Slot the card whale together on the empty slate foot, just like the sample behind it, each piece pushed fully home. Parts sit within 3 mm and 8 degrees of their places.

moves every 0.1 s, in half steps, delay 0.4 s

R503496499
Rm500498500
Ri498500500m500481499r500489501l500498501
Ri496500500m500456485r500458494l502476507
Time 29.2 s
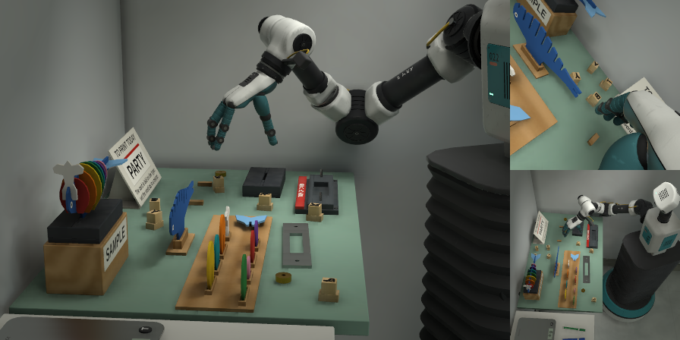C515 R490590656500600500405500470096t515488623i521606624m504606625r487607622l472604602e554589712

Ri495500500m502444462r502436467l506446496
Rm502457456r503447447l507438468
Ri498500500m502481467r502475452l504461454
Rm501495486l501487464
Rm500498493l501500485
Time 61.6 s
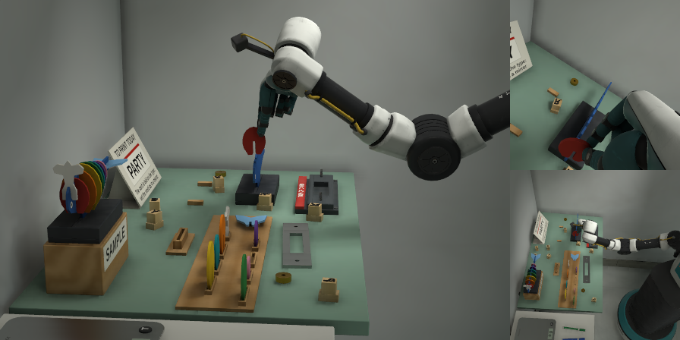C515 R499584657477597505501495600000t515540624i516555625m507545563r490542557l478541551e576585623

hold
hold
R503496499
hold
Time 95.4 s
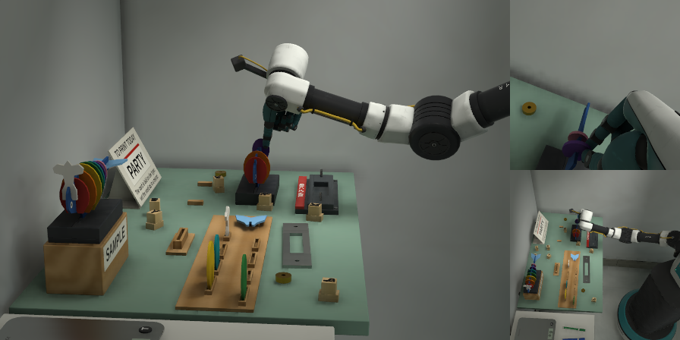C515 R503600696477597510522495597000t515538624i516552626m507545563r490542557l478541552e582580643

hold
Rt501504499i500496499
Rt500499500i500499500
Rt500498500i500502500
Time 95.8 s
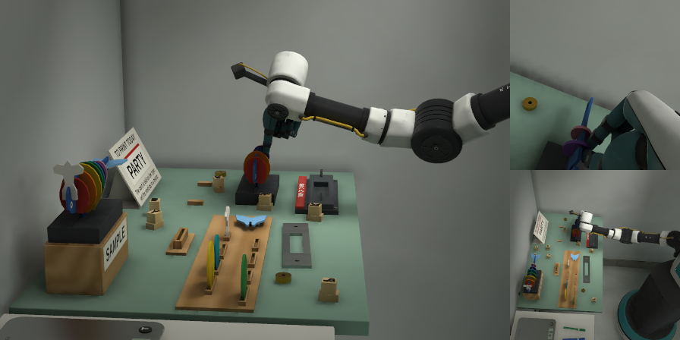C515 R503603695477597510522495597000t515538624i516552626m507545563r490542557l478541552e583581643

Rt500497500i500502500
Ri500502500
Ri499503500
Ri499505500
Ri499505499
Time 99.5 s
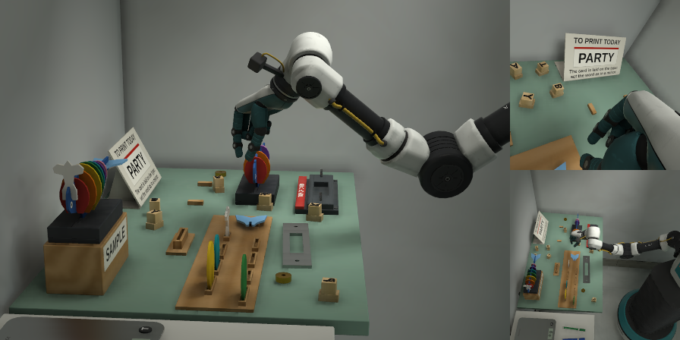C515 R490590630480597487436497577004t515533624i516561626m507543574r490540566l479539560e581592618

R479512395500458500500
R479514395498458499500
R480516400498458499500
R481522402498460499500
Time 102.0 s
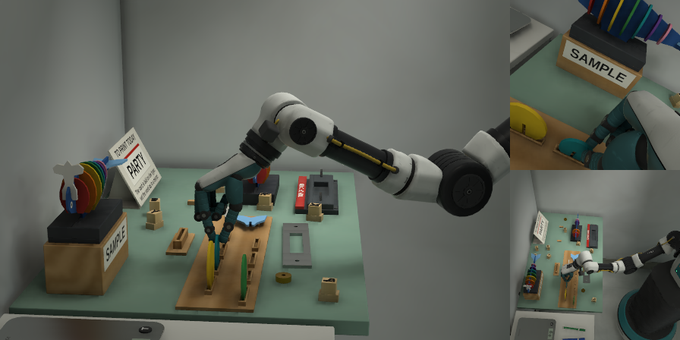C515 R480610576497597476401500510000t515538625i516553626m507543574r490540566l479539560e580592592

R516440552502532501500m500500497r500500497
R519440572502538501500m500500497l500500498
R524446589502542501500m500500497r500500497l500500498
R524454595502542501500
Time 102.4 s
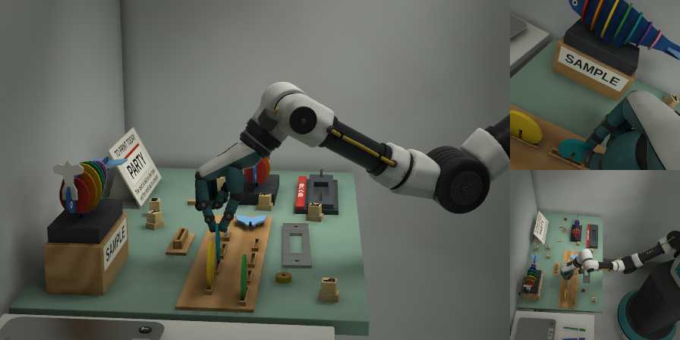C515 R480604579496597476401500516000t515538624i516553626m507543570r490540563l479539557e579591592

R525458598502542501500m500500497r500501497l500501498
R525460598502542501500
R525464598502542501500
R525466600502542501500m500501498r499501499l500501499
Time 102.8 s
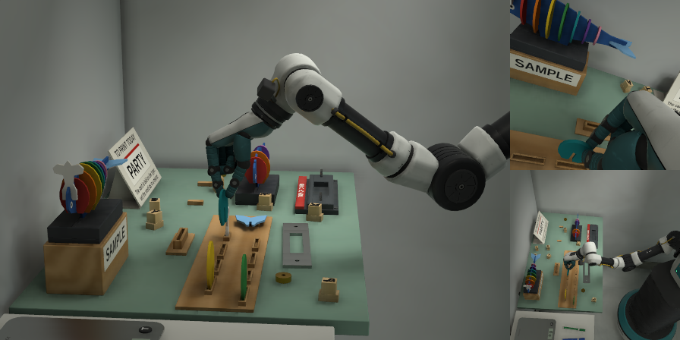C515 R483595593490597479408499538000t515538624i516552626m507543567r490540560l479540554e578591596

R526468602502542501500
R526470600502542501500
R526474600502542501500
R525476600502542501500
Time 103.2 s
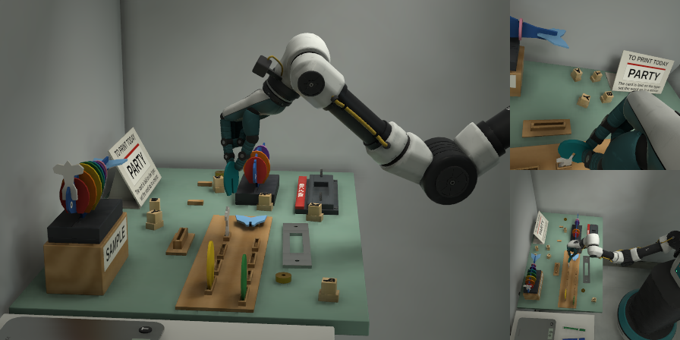C515 R487587615483597484424498565000t515538624i516552626m507544564r490541557l479541553e578590607

R524478602502542501500
R525476604502544501500
R526480602502542501500
R526482602502542501500
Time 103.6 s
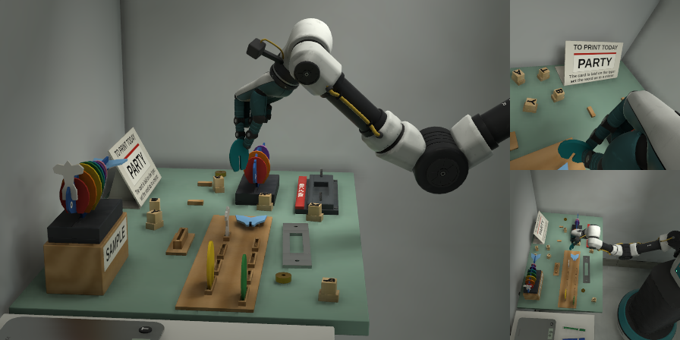C515 R492583635479597490446497584000t515538624i516552626m507544563r490542557l478542552e577588618

R526486602502542501500
R526488602502544501500
R525494600502542501500
R525500600502542501500
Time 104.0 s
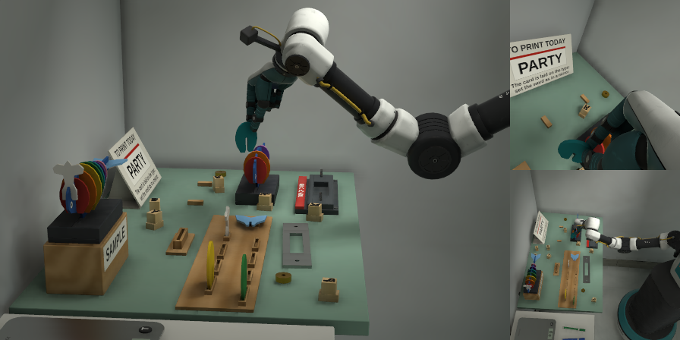C515 R496580656477597497472496596000t515538624i516552626m507544563r490542557l478542552e578584629

R524510595502540501500
R521522586504538501500
R516530558502530501500
R508530530502520501500
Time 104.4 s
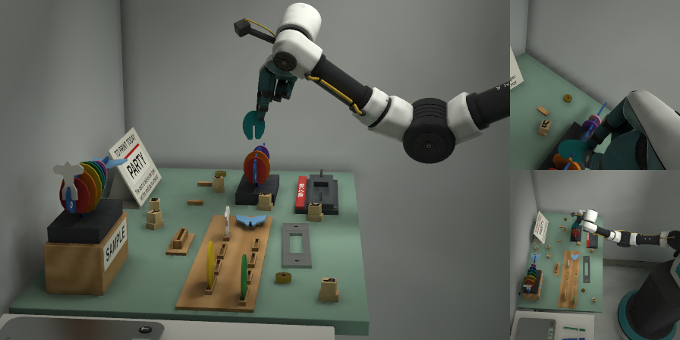C515 R499579674477597503496496600000t515538624i516552626m507544563r490542557l478542552e578579635

R505518510
hold
hold
hold
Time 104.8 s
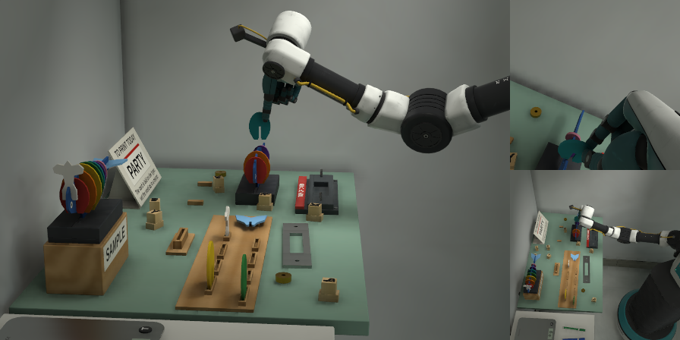C515 R502584689478597509520495598000t515538624i516552626m507544563r490542557l478542552e578576640

R504502499499500502500
R504510499497500503500
R504516499
R503520499
R503530499
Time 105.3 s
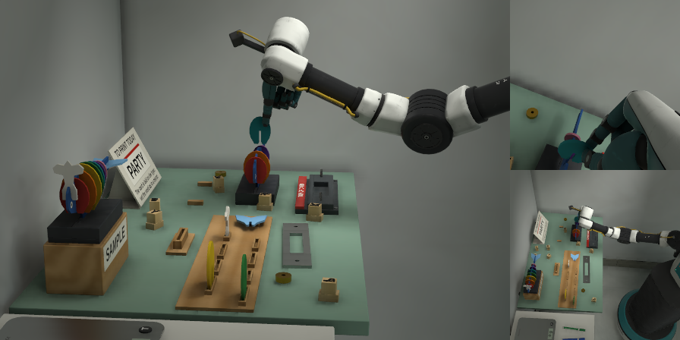C515 R503586690478597511522494597000t515538624i516552626m507544563r490542557l478542552e578576640

R503542497
R503546497
R503544497
R503532499
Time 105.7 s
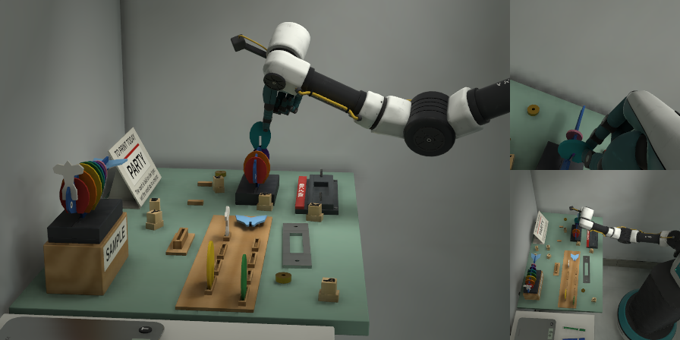C515 R503589690477597509522496597000t515538624i516552626m507544563r490542557l478542552e580578641

R503522499
R503508499
hold
hold
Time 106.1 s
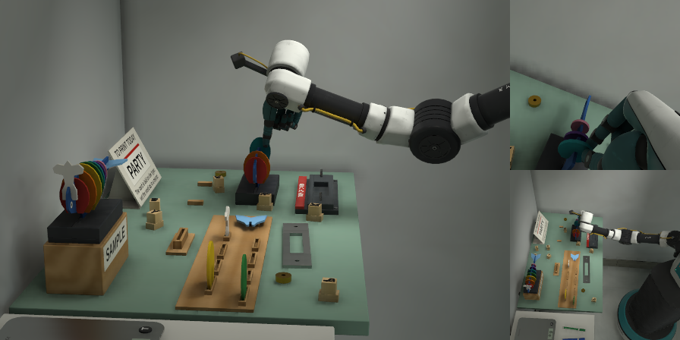C515 R503598690477597509522496597000t515538624i516552626m507544563r490542557l478542552e582581641

Rt502506498i501494498r500501499
Rt500502499i500498499r500501500
Rt500499500i500501500r500499500
Rt500498500i500502500r500499500
Ri500502500
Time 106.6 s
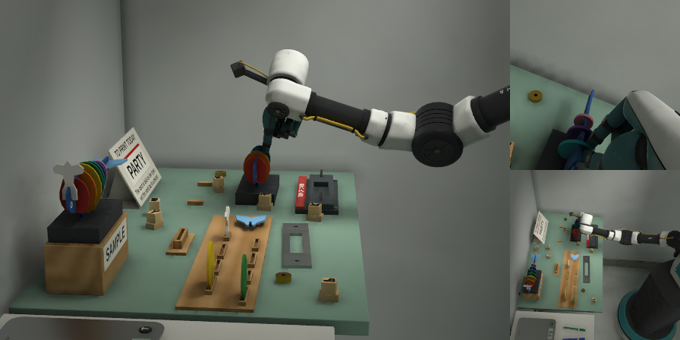C515 R503602690477597509522496597000t515538624i516552626m507544563r490542557l478542552e583583641

Rt500499500
hold
Rt500501500i499503500m500499503r500500503l500499502
R503492499m500500504r500499503l500498503
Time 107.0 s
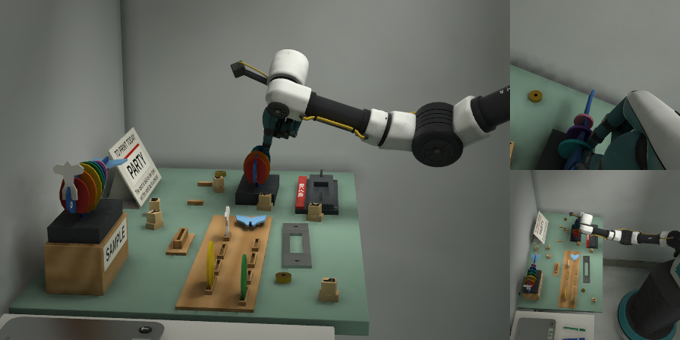C515 R503602690477597509522496597000t515537624i516554626m507544563r490541557l478542552e583583641

R503486499m500499504l500499502
R503478499i500501500m500500507r500499506l501498503
R503466497r500500505l501498503
R504456495499498502500t500496501i499504500m499500505
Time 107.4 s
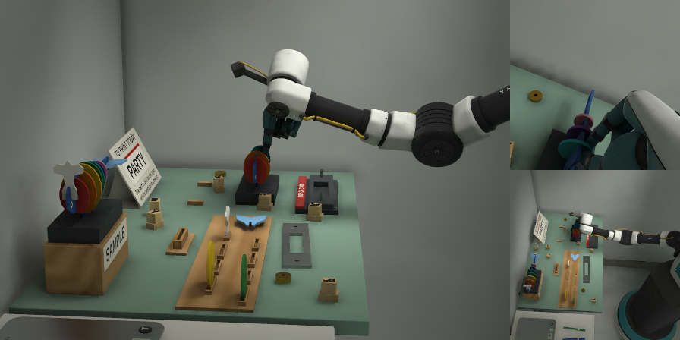C515 R503601690477597509522496597000t515536624i516556625m507544565r490541558l478541553e583583641

R502452482500492500500r500500502l500500502
R501452462500484500500t500496500m500500502r500500502
R497460431500474500500i500501500m500500501
R495470405500468500500l501500501
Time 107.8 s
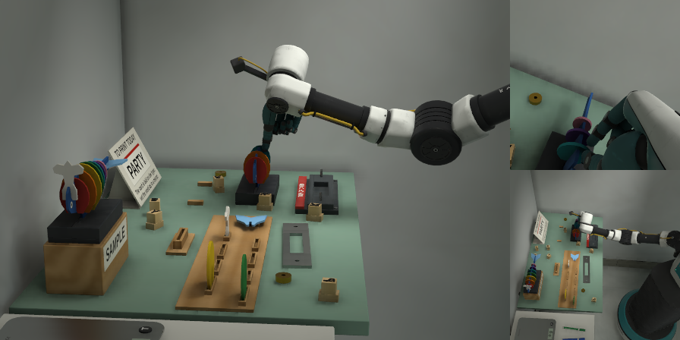C515 R503598690477597509522496598000t515537624i516557626m507543571r490540563l479539556e582582641

R493480387498462499500l501500501
R492484383498460499500
R492488383498460499500
R492492385501462498500
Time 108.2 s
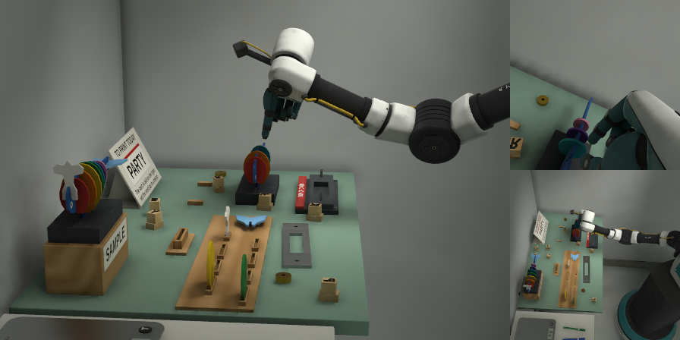C515 R502590683476597507512496599005t515533624i515561626m506544574r490540566l478539558e582581640

R490492382500460500500
R490494382498460499500
R492496383498460499500
R490498382498460499500
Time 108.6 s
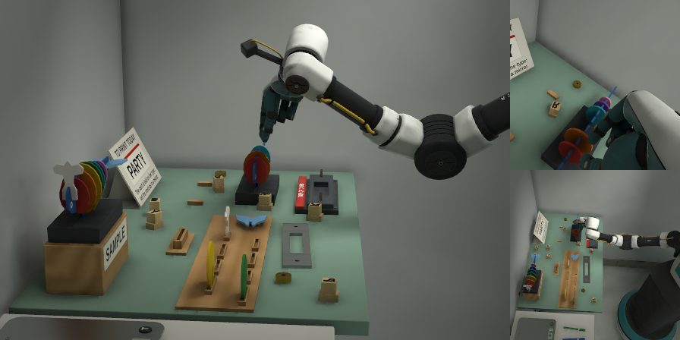C515 R500588661475597500487497599005t515532624i516561625m506544574r490540566l479539559e582588633

R490498382500460500500
R490498382498460499500
R492500383498460499500
R492502383498460499500
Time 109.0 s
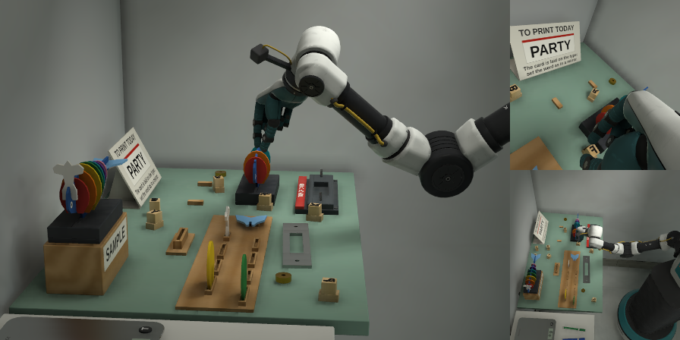C515 R498587638477597493461497592005t515532624i516561625m506544574r490540566l479539559e581592620

R490502382500460500500
R490502382500462500500
R490504382500462500500
R490506382498460499500
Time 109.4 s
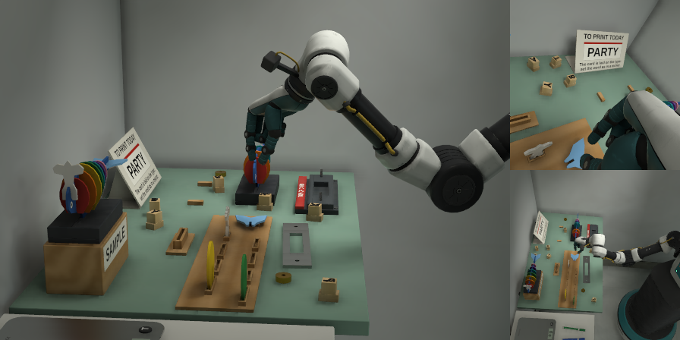C515 R496588612481597486435498576005t515532624i516561625m506544574r490540566l479539559e582595601

R490508384498460499500
R490510384498460499500
R492512385498462499500
R491514387500462500500
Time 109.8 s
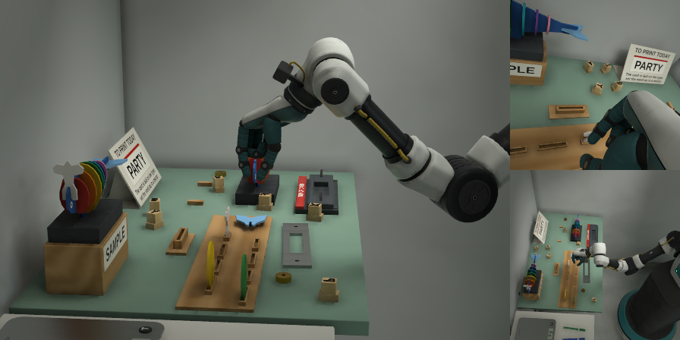C515 R494589589485597482418498557005t515532624i516561625m506544574r490540566l479539559e583594586

R491518391500462500500
R493524400498464499500
R495524424497474501500
R498522453497482501500
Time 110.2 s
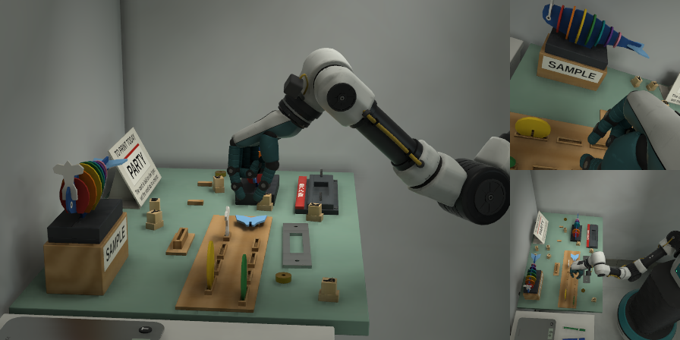C515 R492591570491597478407499536005t515532624i516561625m506544574r490540566l479539559e584592577

R502514477
R503504492500496500500
hold
hold
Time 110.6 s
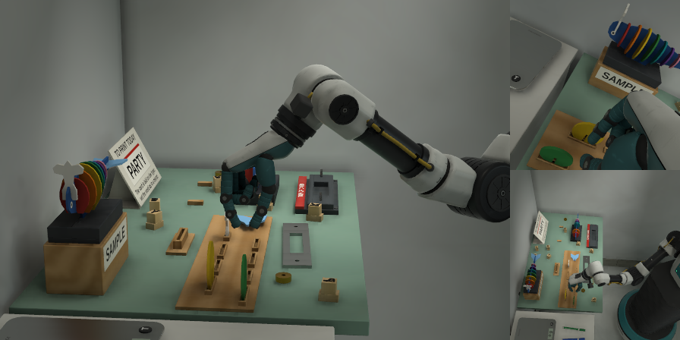C515 R491597549497597477401500513005t515532624i516561625m506544574r490540566l479539559e586589569

R501516498
R500536500t500504500i500495500
R502548501
R502538501t500504500i500495500
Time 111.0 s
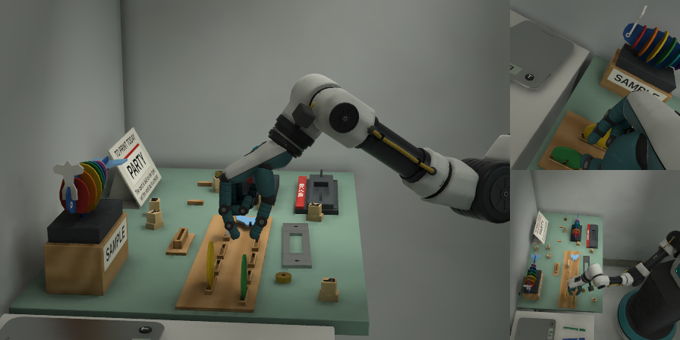C515 R491598548498597476400500510005t515532624i516561625m506544574r490540566l479539559e586589569

R503524499t500504500i501494500
Ri501495500
Rt500504500i501495499
R503494499t500502499
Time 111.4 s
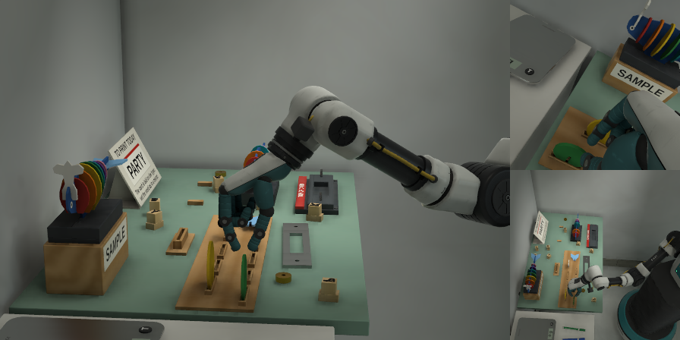C515 R490605548498597476400500510000t515535624i516557626m506544574r490540566l479539559e588592570

R503484499t501506498i501492497m500500498r500501498l500501499
R504468501500502500500t501507497i501491497m500500497r500500497l501500497
R505452517500510500500t501508497m500500497
R508444539502520501500m500500497r500500497l501500497
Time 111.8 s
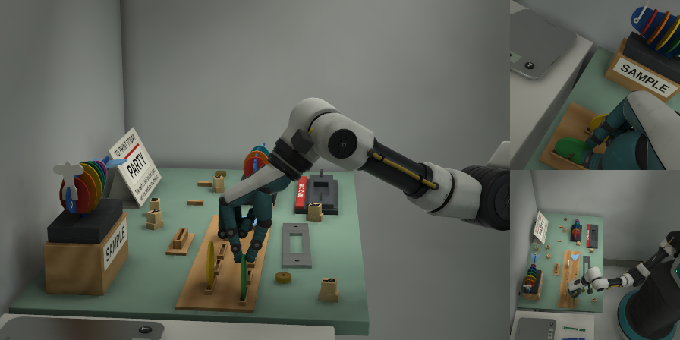C515 R490608548497597476400500510000t515537625i517553626m506544574r490540566l479539559e588592570

R510442569502530501500m500500497r500500497
R512446593502538501500t501507498m500500497r500500497l500500498
R513452608502542501500m500500497r500500497l500500498
R515456615502542501500
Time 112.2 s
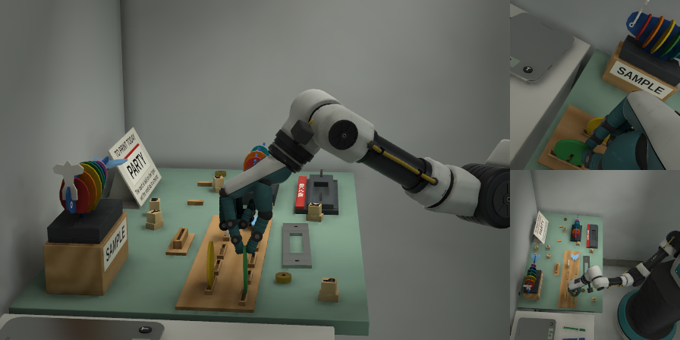C515 R491602550497597476401500514000t515538624i516552626m506544571r490540564l479539557e587591570

R516462618502542501500m500500497r500501497l500501498
R514464617502542501500
R514468617502542501500
R514470617502542501500t501508498m500501498r500501499l500501499
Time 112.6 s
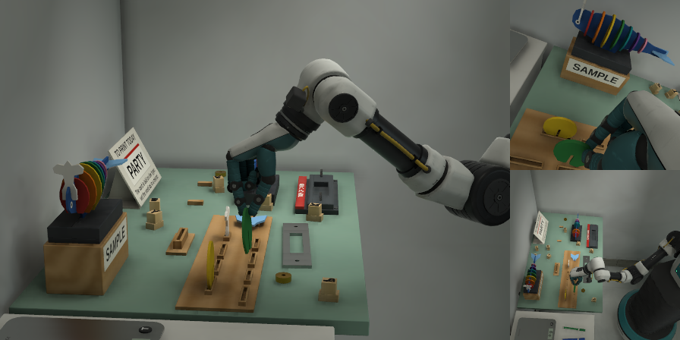C515 R492593565491597478406499535000t515538624i516552626m506544568r490540561l479539554e585591575

R515472622502542501500
R515472622502544501500
R515474622502544501500r499501499l500501500
R513478619502542501500
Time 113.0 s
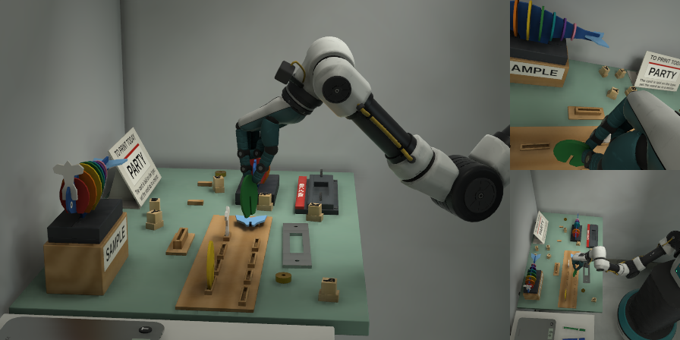C515 R494587588485597482420498559000t515538624i516552626m506544565r490541558l479540552e582593586

R515480620502542501500
R515480622502542501500
R515480622502544501500
R515482622502544501500
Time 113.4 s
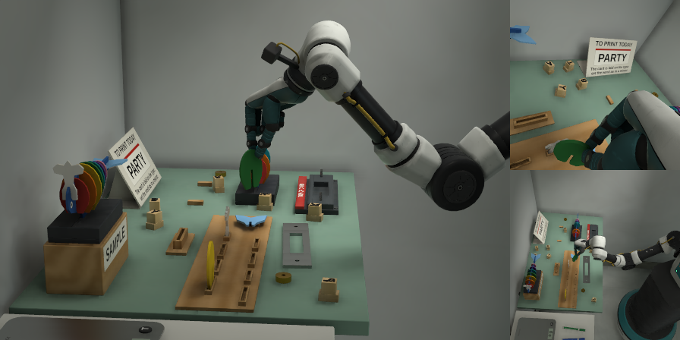C515 R496582612480597488440498580000t515538624i516553626m506545564r490542557l478541552e579591600

R515486622504542501500
R515488622504542501500
R513490621502542501500
R512492617501542503500
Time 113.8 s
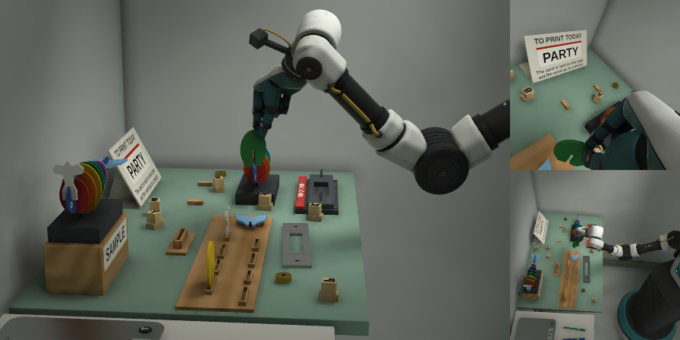C515 R498579637477597495465497594000t515538624i516553626m506545564r490542557l478542552e577588615

R514500613502540501500
R512508604502538501500
R510516575502530501500
R507522547502520501500
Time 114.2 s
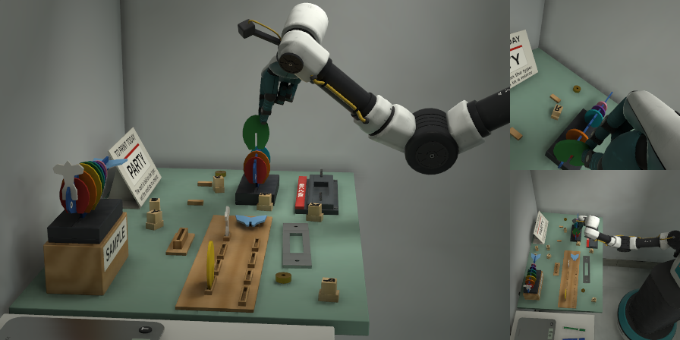C515 R500578661477597503493496600000t515538624i516553626m506545564r490542557l478542552e576582628

R506514519
hold
R503496497
hold
